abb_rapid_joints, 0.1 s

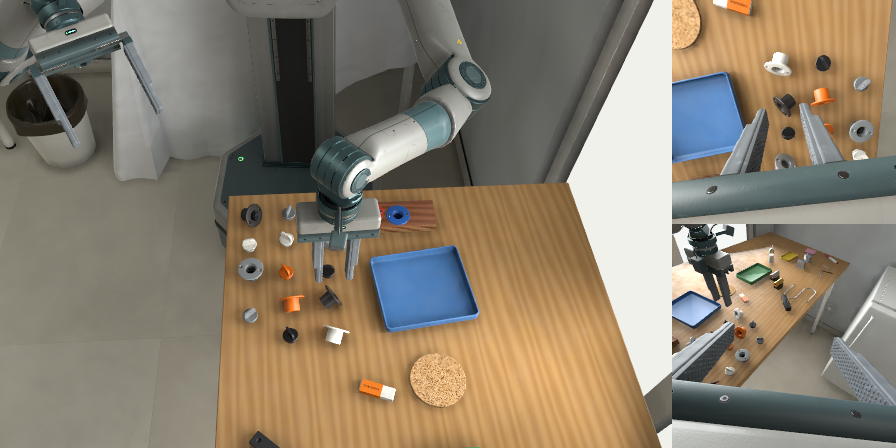R joints 54 48 -20 131 -114 82 25, 623 -214 346, 72 49 -49, 57 -82 0, 128. L joints 76 19 -60 68 -114 103 51, 761 141 132, 7 -4 -100, 15 -99 5, 42. Torso joints 668. Camera 1327 156 1066, -58 -1 -81, -3 100 1
T_ROB_R: MoveAbsJ [53.6,47.9,-20.4,130.8,-114.3,82.1,25.0], vmax, fine, tool0;
T_ROB_R: g_MoveTo 128.0;
T_ROB_L: MoveAbsJ [76.5,18.5,-60.2,68.0,-113.8,103.0,51.1], vmax, fine, tool0;
T_ROB_L: g_MoveTo 42.2;
Set_torso [668.3];

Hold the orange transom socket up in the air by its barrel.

T_ROB_R: MoveAbsJ [53.5,47.9,-20.3,130.8,-114.1,82.0,24.9], vmax, fine, tool0;
T_ROB_L: MoveAbsJ [79.9,8.6,-63.1,50.0,-112.8,102.4,46.8], vmax, fine, tool0;
